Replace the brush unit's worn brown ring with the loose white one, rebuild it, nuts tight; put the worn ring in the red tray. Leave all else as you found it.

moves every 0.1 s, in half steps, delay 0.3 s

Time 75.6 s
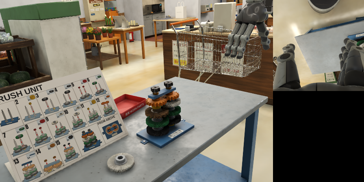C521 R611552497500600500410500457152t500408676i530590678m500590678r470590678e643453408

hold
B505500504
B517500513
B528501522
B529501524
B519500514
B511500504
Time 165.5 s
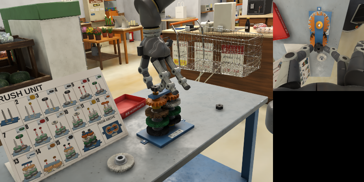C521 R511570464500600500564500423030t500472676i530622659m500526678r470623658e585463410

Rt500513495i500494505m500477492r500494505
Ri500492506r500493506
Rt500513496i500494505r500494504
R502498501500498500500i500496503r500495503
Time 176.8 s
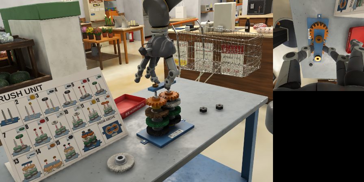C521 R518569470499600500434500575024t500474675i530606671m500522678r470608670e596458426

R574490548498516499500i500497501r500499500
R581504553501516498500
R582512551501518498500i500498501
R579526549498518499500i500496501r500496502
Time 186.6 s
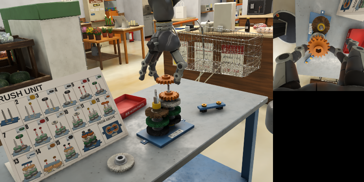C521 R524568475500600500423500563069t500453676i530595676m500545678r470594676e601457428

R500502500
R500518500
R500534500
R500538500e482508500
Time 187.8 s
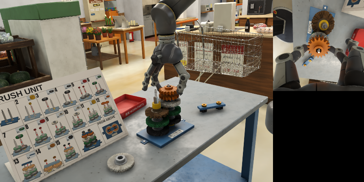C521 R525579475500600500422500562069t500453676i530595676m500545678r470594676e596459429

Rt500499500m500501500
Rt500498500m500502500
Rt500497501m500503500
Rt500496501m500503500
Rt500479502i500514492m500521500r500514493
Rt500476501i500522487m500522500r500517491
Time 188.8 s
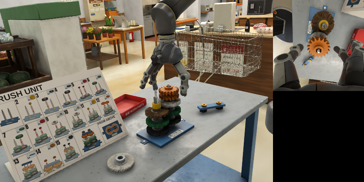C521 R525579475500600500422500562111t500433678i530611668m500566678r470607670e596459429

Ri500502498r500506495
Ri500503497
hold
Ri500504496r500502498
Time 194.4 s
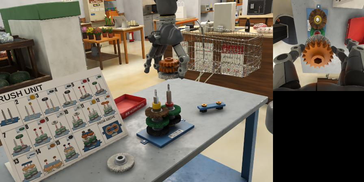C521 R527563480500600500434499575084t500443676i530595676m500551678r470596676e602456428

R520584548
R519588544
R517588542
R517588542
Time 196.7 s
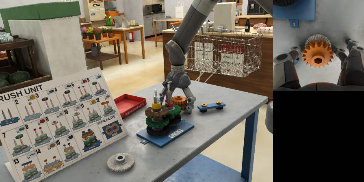C521 R540617513500600500434500575086t500442676i530595676m500552678r470595676e581478456

Rt500476498i500523486r500522486
Rt500478497i500519487r500519487
Rt500489498m500504500r500511491
Rt500502500i500507494m500503500r500509492
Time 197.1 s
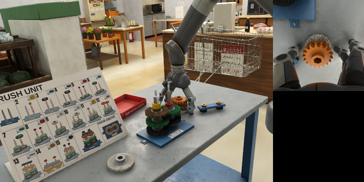C521 R540617514500600500434500575113t500429677i530606671m500565678r470607670e581479456

Rt500510501i500504496r500505496
Rt500511501i500503497r500505496
Rt500509500i500504496r500503497
Rt500506500i500503497r500504496
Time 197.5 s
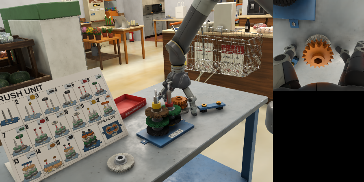C521 R540617513500600500434500575130t500417676i530622660m500570678r470619662e581478456

hold
hold
Ri500503497
Ri500503497
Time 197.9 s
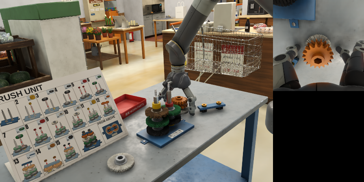C521 R540617513500600500434500575120t500427676i530620661m500570678r470623658e581478456

R500484500t500506500i500506495m500492500
R500456500t500511500m500488500
R500428500m500488500
R501414498t500508500m500488500
R496408492t500505500m500488500
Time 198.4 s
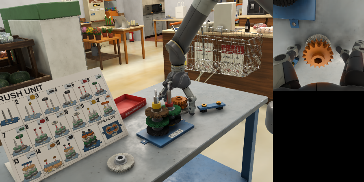C521 R540616513500600500434500575117t500429676i530619662m500569678r470625657e581478456

R488404480t500505500m500488500
R476406463t500507500m500488500
R466412444t500508500m500488500
R459416430t500509500m500488500
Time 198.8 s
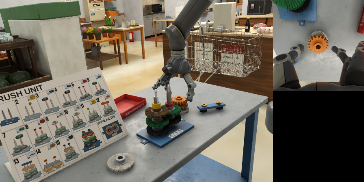C521 R540599513500600501434499575092t500439676i530624658m500554678r470625657e588470449

R456416425t500509500m500495500
R454420421t500511500m500495500
R452430417t500512500m500496500
R447448410t500512500
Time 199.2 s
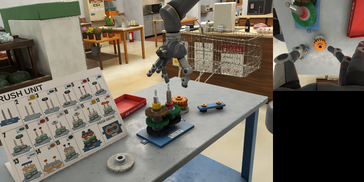C521 R533579502499600501434499575070t500446676i530624658m500540678r470625657e594462438

R443468402t500502499m500496499r500499501
R445494403t500504499i500498502m500491498r500496504
R447518413i500500499m500499500r500500501
R461544437t500506499i500499501m500495499r500498502
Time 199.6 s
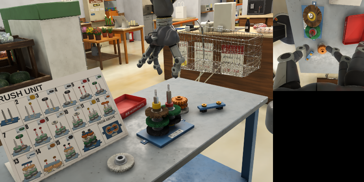C521 R523563483500600501434499575053t500458676i530624658m500534678r470625657e598458429

R481568469t500503500i500502498m500505501r500502498
R496582492i500505496m500504501
R500586500i500503497e465518505
R502572501
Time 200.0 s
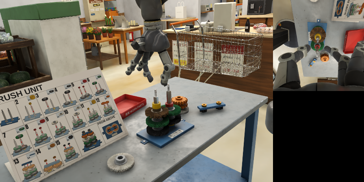C521 R512566465501600501434500575045t500462675i530621660m500530677r470623658e594459425

R501552498r500503497
R503530503t500501500
R502512501
R500502500
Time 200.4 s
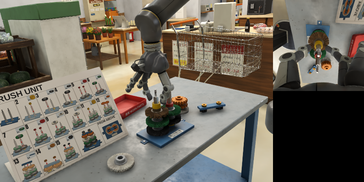C521 R511584463501600500434500575046t500464675i530624657m500533678r470622659e587463426

hold
hold
Rt500508500m500491500r500503498
Rt500511500m500488500
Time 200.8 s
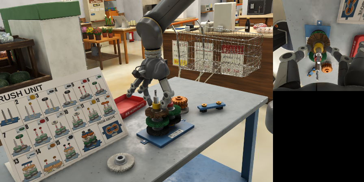C521 R512588463500600500434500575046t500464675i530624657m500533678r470622659e585464427

Rt500511501m500488500
Rt500502500m500496499r500501499
Rt500505498i500496504m500490496r500496503
Rt500510496i500493506m500482493r500493506
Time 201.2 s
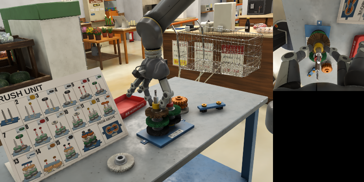C521 R512588464500600500434500575035t500469676i530624657m500527678r470623658e585464427

Rt500513495i500493506m500479491r500493506
Ri500492506m500480492r500492506
Rt500514496i500492506m500479492r500492506
Ri500492506r500492506
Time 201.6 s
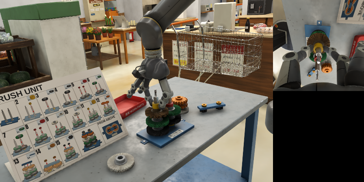C521 R512588464500600500434500575027t500473675i530620661m500523678r470620661e585464427

Ri500492505r500492505
Ri500492505r500492505
Ri500492505r500492505
Ri500492504r500492505
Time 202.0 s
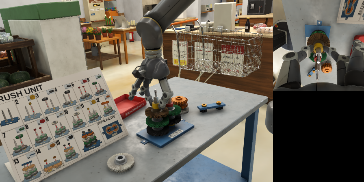C521 R512588464500600500434500575026t500474675i530611668m500523677r470611668e585464427

R500484500i500494503r500493504
R500456500
R500430500i500495502
R502416501
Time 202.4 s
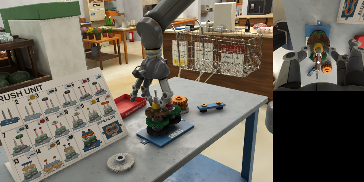C521 R512588464500600500434500575026t500474675i530601674m500523677r470601674e585464427

R495416493500506500500
R484420479498514499500
R463440454498526499500
R439472427500542500500
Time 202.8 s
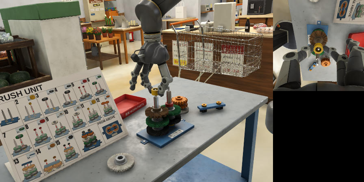C521 R511572464499600500434499575026t500474675i530596676m500523677r470598675e591460425

R426504411501554498500
R421528407500560497500
R428550415500562500500
R437570425500562503500
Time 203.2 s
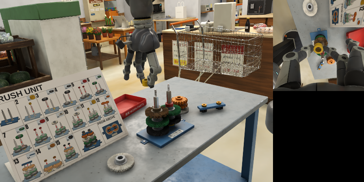C521 R502562451499600500455500589026t500474675i530595676m500523677r470598675e591460421

R446584433500560503500
R450594438499558502500e439548461
R456600446499552502500
R463598457500542503500
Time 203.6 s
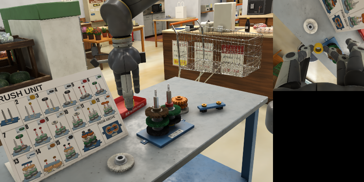C521 R487574433501600501501499600026t500474675i530595676m500523677r470598675e578467414

R476582473500530503500
R489558488
R498534499500504503500
hold
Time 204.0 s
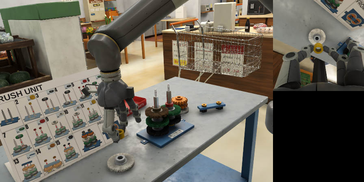C521 R478593423502600500534499594026t500474675i530595676m500523677r470598675e564479406

hold
hold
hold
hold
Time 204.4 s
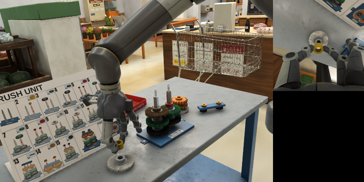C521 R477601421501600500540499592026t500474675i530595676m500523677r470598675e561483405

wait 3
R502518501
R500536503
R500540503499500502500
R500532500
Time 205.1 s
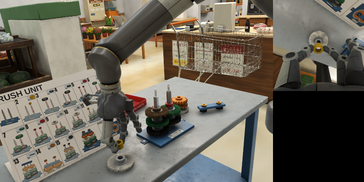C521 R477602421500600500540500592026t500474675i530595676m500523677r470598675e561483405

R500522500
R500518500
R502512501
hold
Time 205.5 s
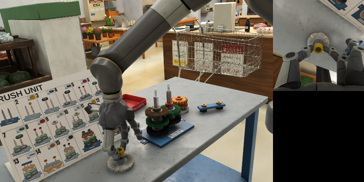C521 R477609422500600500540500592026t500474675i530595676m500523677r470598675e558486405

hold
hold
Rt500510496m500484495r500499500
Rt500504499m500495499
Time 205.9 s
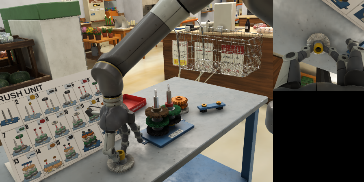C521 R477612422500600500540500592026t500474675i530595676m500523677r470598675e557487405

Rt500499500m500501500r500501500
Rt500498500m500502500r500501500
Rt500496500m500502499
Rt500496500m500503500
Rt500487500i500514493m500512500r500512492
Rt500481500i500517491m500520500r500519488
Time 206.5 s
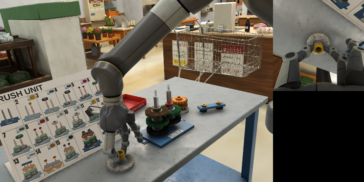C521 R477611422500600500540500592030t500472676i530595676m500526678r470599675e557487405

Rt500474500i500517490m500526500r500520487
Rt500474500i500515489m500526500r500515489
Ri500513490r500508493
Ri500510492m500510500r500504496
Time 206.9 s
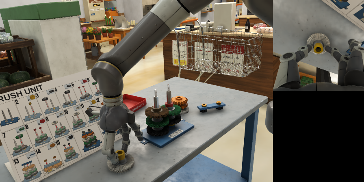C521 R477611422500600500540500592050t500462676i530606671m500536678r470608670e557487405

Rr500505496
Rr500505496
hold
Rt500499500i500501499r500503497
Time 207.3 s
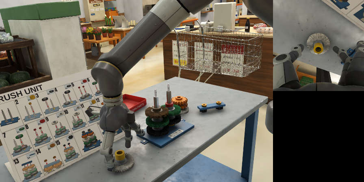C521 R477611422500600500540500592099t500438676i530622659m500560678r470619662e557487405

hold
hold
R500496500r500501499
R500478500
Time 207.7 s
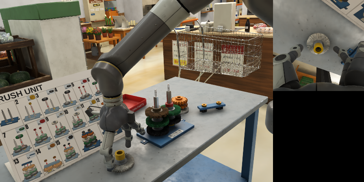C521 R477611422500600500540500592102t500437676i530624658m500562678r470624658e557487405

R500458500
R505448504500496500500
R509448508500492500500
R516450518501486498500
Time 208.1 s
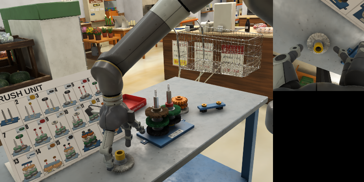C521 R477610422500600500540500592102t500436676i530624657m500562678r470624657e558486405

R521450528501480498500
R528456536500474500500
R535460539498468499500
R537462543498466499500
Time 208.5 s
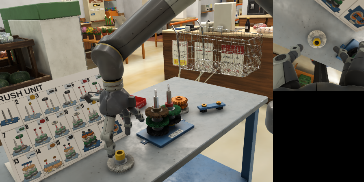C521 R478600423499600500536500593102t500436676i530624657m500562678r470624657e563480406

R535462542500468500500
R535462542501468498500
R534462543501468498500
R534464543501468498500
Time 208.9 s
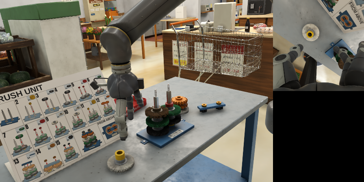C521 R486589432499600500512500599102t500436676i530624657m500562678r470624657e571473412

R535462542498468499500
R537462543498468499500
R534462543501468498500
R535466542501468498500
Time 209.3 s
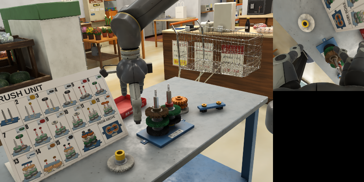C521 R493581442499600500487499599102t500436676i530624657m500562678r470624657e579467417

R537470543498466499500
R539478544498466499500
R536492545501468498500
R532514537501472498500
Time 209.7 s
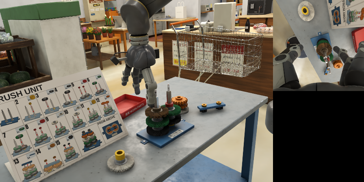C521 R501573451499600500462499593102t500436676i530624657m500562678r470624657e586462421

R524530530500476500500
R516542521500484500500
R508546512500492500500
R506550505
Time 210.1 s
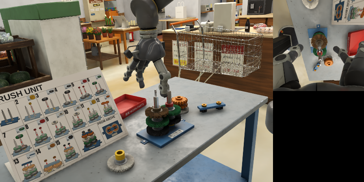C521 R509571460500600500441500580102t500436676i530624657m500562678r470624657e591460425

R503550503500498500500
R502548501
R500546500
R500540500
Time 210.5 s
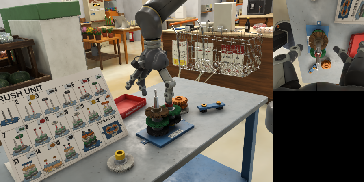C521 R511580463500600500434500575102t500436676i530624657m500562678r470624657e589462427

R500534500
R500520500
hold
hold
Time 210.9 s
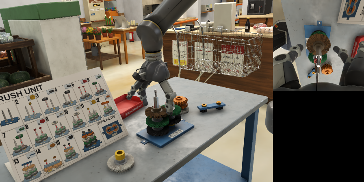C521 R512591464500600500433500575102t500436676i530624657m500562678r470624657e584465429

Rt500504500m500496500
Rt500512500m500488500
hold
Rt500509500m500488500
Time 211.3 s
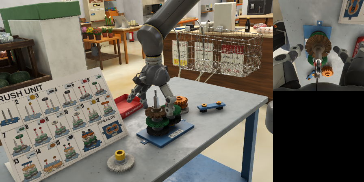C521 R511594464500600500434500575102t500436676i530624657m500562678r470624657e583466430

Rt500495500m500498500
Rt500499500i500497503m500492499r500497503
Rt500504500i500493506m500487499r500493506
Rt500507500m500484499
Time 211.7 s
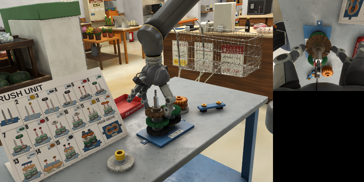C521 R511594464500600500434500575087t500444676i530624657m500554678r470624657e583466430

Rt500510499i500492506m500482498r500492506
Ri500492506r500492506
Rt500510500i500492506r500492506
Ri500492505r500492505
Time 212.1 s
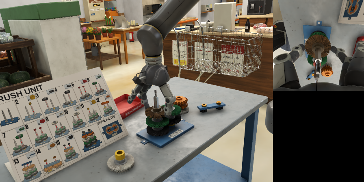C521 R511594464500600500434500575086t500442676i530619662m500551678r470619662e583466430

Ri500492505r500492505
Ri500492505r500492505
R501494498i500492505r500492505
R503470500i500493504r500493504
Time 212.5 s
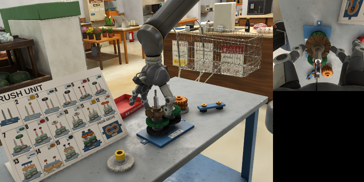C521 R511594464500600500434500575085t500443676i530611667m500551678r470611667e583466430

R503440500
R501418498
R501412498
R500408500i500498501r500498501
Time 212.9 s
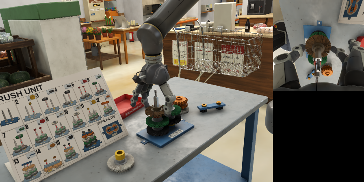C521 R511592464500600500434500575085t500444676i530601674m500552678r470601674e584465429

R495412503501506498500
R467428525501522498500
R438454547498540499500
R423496566498560499500e420550522
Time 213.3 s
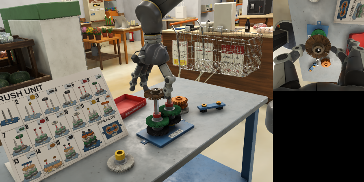C521 R512573463499600500434500575085t500444676i530599675m500551678r470599675e593460426

R427534577500574500500
R453574570500576500500
R488602565502572501500
R510614557502570501500
